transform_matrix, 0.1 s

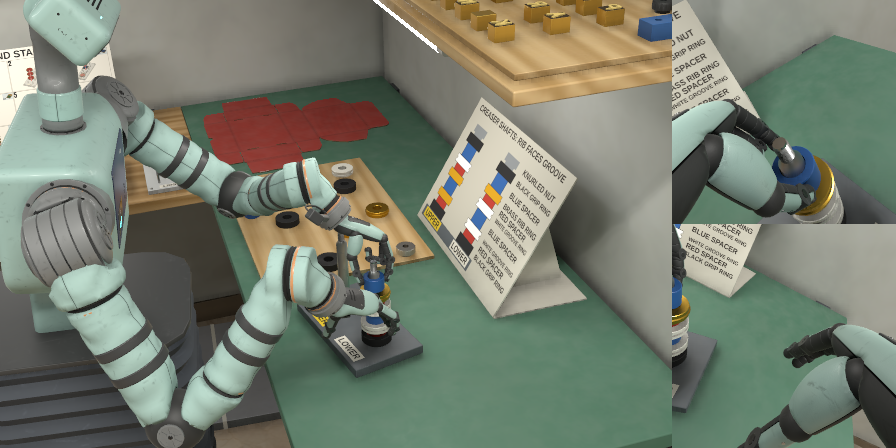R 440 -221 967, 0 35 -94, 100 0 0, 81, tips 13 -10 103, 18 89 104, 3 90 105. L 494 -54 948, 1 -39 -92, -100 -5 1, 19, tips 13 -18 104, 12 -60 105, 5 -38 53. Base. Camera 293 -1304 1765, 10 87 -49, 99 -15 -6
right matrix: 0.005 1.000 0.000 0.440 0.938 -0.004 0.346 -0.221 0.346 -0.001 -0.938 0.967; gripper: 0.081; thumb: 0.013 -0.010 0.103; index: 0.018 0.089 0.104; middle: 0.003 0.090 0.105
left matrix: 0.046 -0.999 0.013 0.494 -0.920 -0.047 -0.390 -0.054 0.390 0.006 -0.921 0.948; gripper: 0.019; thumb: 0.013 -0.018 0.104; index: 0.012 -0.060 0.105; middle: 0.005 -0.038 0.053
base: 0.000 0.000 0.000

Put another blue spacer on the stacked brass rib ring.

right matrix: 0.005 1.000 0.000 0.440 0.939 -0.004 0.345 -0.221 0.345 -0.001 -0.939 0.967
left matrix: 0.045 -0.999 0.013 0.494 -0.919 -0.047 -0.391 -0.055 0.391 0.006 -0.920 0.947; gripper: 0.003; thumb: 0.013 -0.031 0.102; index: 0.014 -0.047 0.102
